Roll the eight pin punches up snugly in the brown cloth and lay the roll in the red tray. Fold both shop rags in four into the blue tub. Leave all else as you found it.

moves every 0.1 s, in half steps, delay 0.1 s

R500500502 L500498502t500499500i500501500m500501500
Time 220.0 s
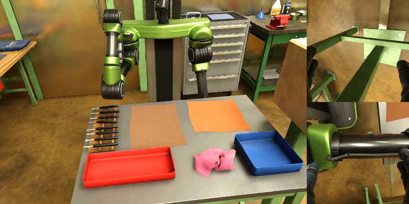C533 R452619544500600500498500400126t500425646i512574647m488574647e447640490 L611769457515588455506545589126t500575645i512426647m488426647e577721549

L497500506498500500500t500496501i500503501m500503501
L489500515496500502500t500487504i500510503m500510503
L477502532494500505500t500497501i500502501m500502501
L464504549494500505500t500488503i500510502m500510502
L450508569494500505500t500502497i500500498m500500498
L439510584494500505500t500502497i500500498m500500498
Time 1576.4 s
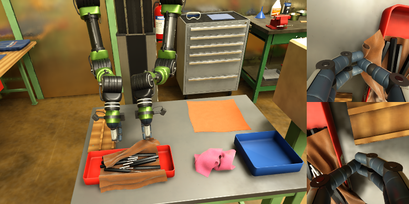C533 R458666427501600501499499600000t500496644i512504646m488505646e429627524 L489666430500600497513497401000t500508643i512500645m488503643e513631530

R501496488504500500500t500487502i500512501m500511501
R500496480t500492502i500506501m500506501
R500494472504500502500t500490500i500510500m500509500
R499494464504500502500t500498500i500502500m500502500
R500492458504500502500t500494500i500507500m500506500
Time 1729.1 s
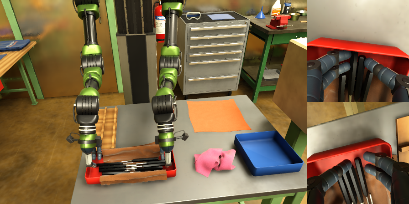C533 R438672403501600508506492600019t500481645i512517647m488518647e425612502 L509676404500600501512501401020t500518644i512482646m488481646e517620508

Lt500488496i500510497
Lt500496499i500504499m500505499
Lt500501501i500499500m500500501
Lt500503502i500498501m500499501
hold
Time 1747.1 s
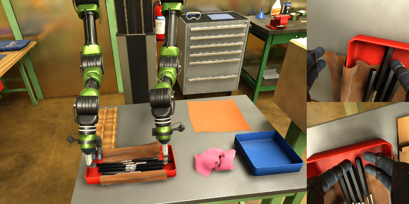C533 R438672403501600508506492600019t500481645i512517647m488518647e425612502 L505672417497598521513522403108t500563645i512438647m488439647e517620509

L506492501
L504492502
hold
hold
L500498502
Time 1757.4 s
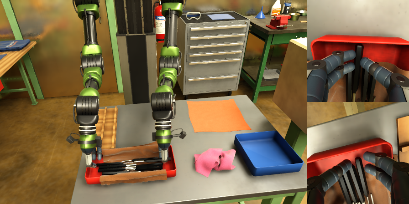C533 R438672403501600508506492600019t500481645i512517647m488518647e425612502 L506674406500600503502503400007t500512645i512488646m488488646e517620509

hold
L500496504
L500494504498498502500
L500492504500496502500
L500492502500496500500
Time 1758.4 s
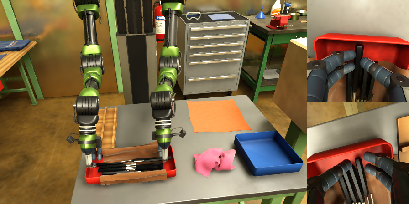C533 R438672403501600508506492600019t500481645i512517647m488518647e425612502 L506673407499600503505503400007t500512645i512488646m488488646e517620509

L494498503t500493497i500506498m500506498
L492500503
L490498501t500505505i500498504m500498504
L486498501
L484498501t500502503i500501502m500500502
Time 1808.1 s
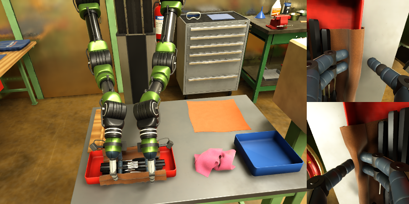C533 R462672385500596473499527596009t500487645i512512646m488514646e436606499 L494673386502598479509479403031t500524645i512476646m488476647e510611499

R498486504
R498484504
R500482504
R500482502
R500482502
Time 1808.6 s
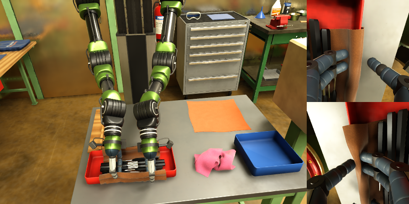C533 R462669385500596473499527596008t500488644i512512646m488514646e435607499 L494673386502598479509479403031t500524645i512476646m488476647e510611499

R500482502
R498484502
R498486504
Rt500502501i500496500m500496500
R498492502
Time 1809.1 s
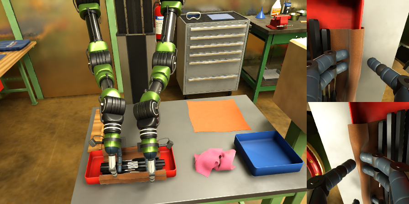C533 R462667385500596473499527596008t500488644i512512646m488514646e435607500 L494673386502598479509479403031t500524645i512476646m488476647e510611499

Rt500503501i500496501m500496501
R500496502t500504500i500496500m500496500
Rt500505500i500495500m500495500
Rm500495500
Rt500502499i500498499m500498499
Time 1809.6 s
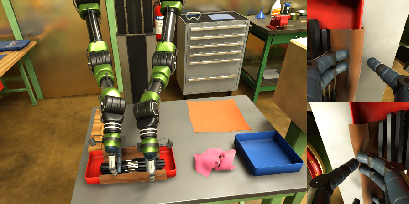C533 R462666385500596473499527596000t500494645i512506647m488507647e435607500 L494673386502598479509479403031t500524645i512476646m488476647e510611499

Rt500502499i500498499m500498499 Lt500499500m500501500
Rt500502499 Lt500498500i500501500
L499496506t500495498i500504499m500504499
L499496508502500500500t500499500i500501500m500501500
L499496512t500497499i500503499m500503499
L499496512t500498501i500503501m500503501
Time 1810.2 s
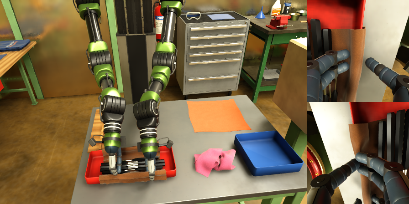C533 R462666385500596473499527596000t500495645i512505646m488506646e435607500 L494673386502598480509480403026t500521645i512478646m488479646e510611499

L499496512502500500500t500497501i500504501m500504501
hold
Lt500496499i500503499m500503499
Lt500499500i500501500m500501500
Li500501500
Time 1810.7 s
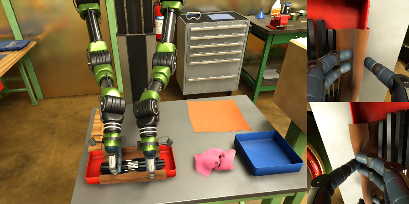C533 R462666385500596473499527596000t500495645i512505646m488506646e435607500 L494672388502598481509481402017t500517645i512483646m488483647e510612500

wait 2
L498496504t500495500i500505500m500506500
L499498506
L499498506t500495500i500505500m500506500
Lt500495500i500505500m500506500
Lt500494500i500505500m500506500
Lt500498499i500506499m500506499
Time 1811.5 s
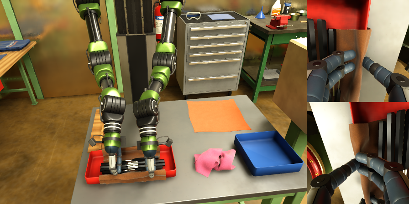C533 R462666385500596473499527596000t500495645i512505646m488506646e435607500 L494672388502598481509481402008t500514646i512489647m488490647e510612501

Li500506500m500507500
Li500505500
L500496504i500505500m500506499
Li500502499m500504498
L500492502t500493498i500504498m500506497
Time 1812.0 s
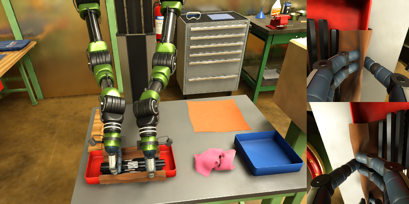C533 R462666385500596473499527596000t500495645i512505646m488506646e435607500 L494672388502598481509481402004t500515646i512495647m488495648e510613501

L500490502t500491497i500505498m500508497
L500486502i500505498
L500484502
L500482502m500508496
L500482502
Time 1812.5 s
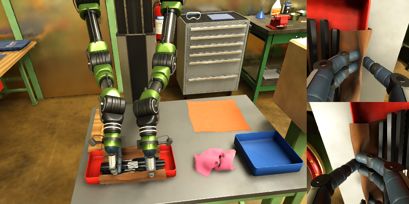C533 R462666385500596473499527596000t500495645i512505646m488506646e435607500 L494671388502598481509481402003t500515646i512495647m488494649e510613501

L500484502
L500484502
L500486504
L498488504
L499492506
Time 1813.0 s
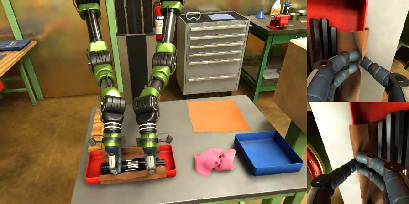C533 R462666385500596473499527596000t500495645i512505646m488506646e435607500 L494668388502598481509481402000t500510645i512496647m488497647e510613501

L499492508
L499492508
L499492508
hold
hold
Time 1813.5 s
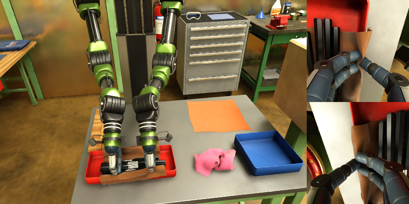C533 R462666385500596473499527596000t500495645i512505646m488506646e435607500 L494667389502598481509481402000t500510645i512496647m488497647e510614502

L500496504
hold
hold
hold
hold
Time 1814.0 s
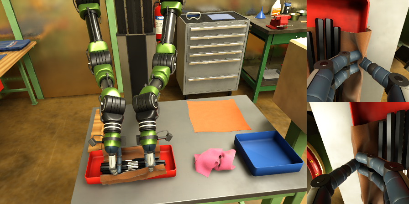C533 R462666385500596473499527596000t500495645i512505646m488506646e435607500 L494667389502598481509481402000t500510645i512496647m488497647e510614502

Rt500501500i500499500m500501500 L500498502
R500496502t500498500i500501500
R500496500t500488500i500511500m500510500
R500496498t500495500i500505500m500504500
R502496498t500489500i500511500m500510500
R502494498t500496500i500505500m500504500
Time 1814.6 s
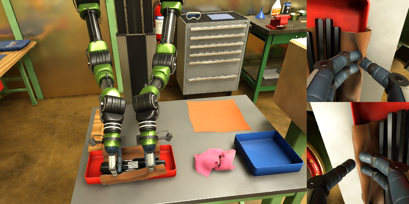C533 R462666385500596473499527596007t500487645i512511646m488512646e436607499 L494667389502598481509481402000t500510645i512497647m488497647e510614502

Rt500491500i500509500m500509500
R500496500
R500500502
R500504502
R498508504i500501500
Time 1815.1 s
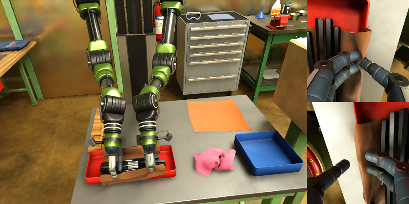C533 R462666384500596473499527596026t500478645i512521646m488521646e436606498 L494667389502598481509481402000t500510645i512497647m488497647e510614502

R498512504
R498516502
R498518502
R500514502500502498500
R500510504
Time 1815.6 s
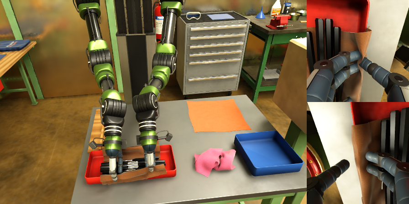C533 R462669384500596473499527596027t500477645i512521646m488521646e436605498 L494667389502598481509481402000t500510645i512497647m488497647e510614502

hold
hold
hold
hold
R498500504t500501500i500499500
R498502504t500502500m500499500
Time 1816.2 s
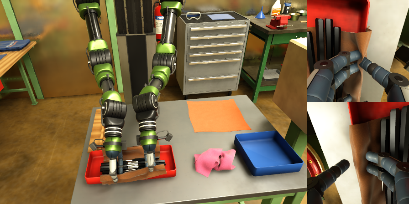C533 R462670384500596473500527596027t500477645i512521646m488521646e436605498 L494667389502598481509481402000t500510645i512497647m488497647e510614502

R497506506t500501500m500501500
R497508508502500500500t500501500i500499500m500499500
R497508508t500503500i500497500m500498500
R499506506i500497500m500496500
Rt500501500i500499500m500500501
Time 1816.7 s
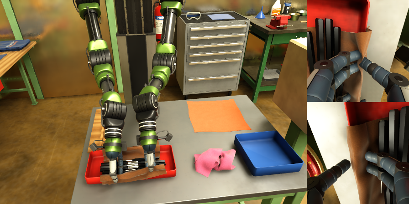C533 R462672385500596474500526596023t500480645i512520646m488521646e436605498 L494667389502598481509481402000t500510645i512497647m488497647e510614502

Rt500501500i500499500m500499500
Rt500502500i500499500
hold
Ri500499500m500499500
Ri500498500
R498496504t500504498i500496499m500496499
R499496506t500505498i500495499m500495499
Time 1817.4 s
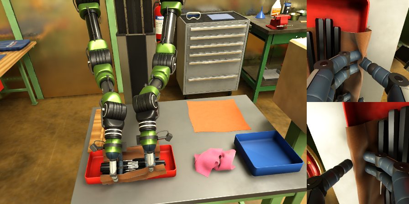C533 R462673385500597474500526597017t500483645i512517646m488518646e436605498 L494667389502598481509481402000t500510645i512497647m488497647e510614502

hold
R499498506t500503499
Rt500503500i500498500m500498500
hold
Rm500498500
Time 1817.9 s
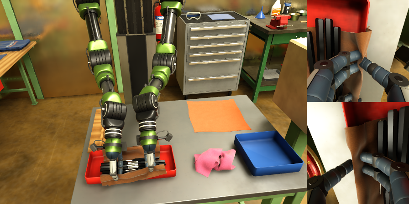C533 R462672385501596474500526596008t500487644i512512645m488514645e436605498 L494667389502598481509481402000t500510645i512497647m488497647e510614502

Rt500504499i500498499
Rm500498500
R499496506i500498500
R499494506
R499492506t500504499m500499500
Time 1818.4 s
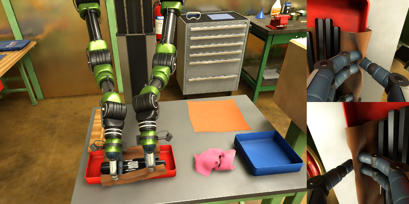C533 R462672385501596474500526596006t500488644i512510645m488511645e436605498 L494667389502598481509481402000t500510645i512497647m488497647e510614502

R498488504i500498500m500498500
R498486504t500505498
R498484504m500498499
R500484504t500506498i500498499
R500486504
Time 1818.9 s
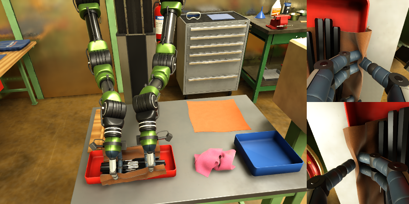C533 R462671385500596474500526596003t500489644i512508645m488510645e436606499 L494667389502598481509481402000t500510645i512497647m488497647e510614502

R500486504t500504499
R499488506t500503499
R499488506m500499500
R499488506
R499488508
